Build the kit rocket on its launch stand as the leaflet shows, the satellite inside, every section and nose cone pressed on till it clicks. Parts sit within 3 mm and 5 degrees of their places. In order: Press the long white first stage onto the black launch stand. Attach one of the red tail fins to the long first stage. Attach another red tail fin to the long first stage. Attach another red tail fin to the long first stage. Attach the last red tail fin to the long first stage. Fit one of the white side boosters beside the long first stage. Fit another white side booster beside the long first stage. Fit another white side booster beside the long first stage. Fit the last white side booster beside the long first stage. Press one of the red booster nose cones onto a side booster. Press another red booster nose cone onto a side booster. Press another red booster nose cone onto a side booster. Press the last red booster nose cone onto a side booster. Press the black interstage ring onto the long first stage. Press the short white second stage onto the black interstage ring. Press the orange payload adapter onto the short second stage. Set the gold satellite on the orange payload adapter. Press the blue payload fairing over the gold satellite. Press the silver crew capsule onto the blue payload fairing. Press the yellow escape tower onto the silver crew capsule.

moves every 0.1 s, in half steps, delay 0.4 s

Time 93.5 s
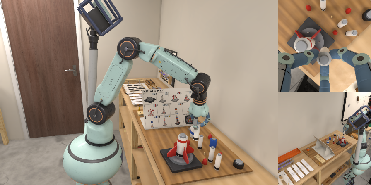C520 R572617453516595525548515414021t500480645i516509645m485509644e489525465

R486578508506498498500
R494564504
R496544502
R498520502
hold
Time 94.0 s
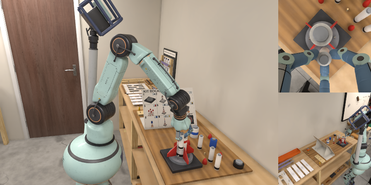C520 R555635455521592534551520416021t500480645i516509645m485509644e482522464

Rt500514493i485487490
hold
R500500500498500504500
R500500500492500508500
R500502500492500508500
